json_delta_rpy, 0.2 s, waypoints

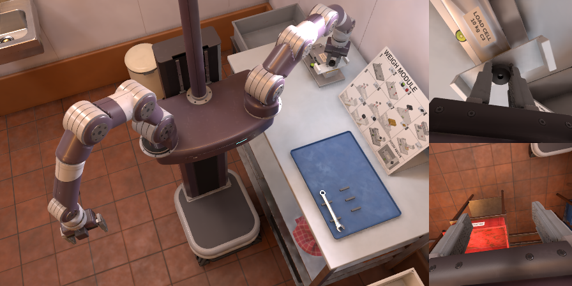R 237 -498 244, 0 0 -100, 0 100 0, 94. L -169 650 105, 0 -1 -100, 64 77 -1, 28. Base. Camera 777 -224 1496, -48 15 -87, 37 93 -4

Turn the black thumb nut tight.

{"right": {"position": {"x": -0.2, "y": 0.0, "z": 0.0}}, "left": {"position": {"x": -0.6, "y": 0.6, "z": 0.4}, "rotation": {"roll": 0.3, "pitch": -0.4, "yaw": -5.7}, "grip": 0.00}, "base": {"forward": 0.2, "left": 0.0, "turn_left": 0.0}}
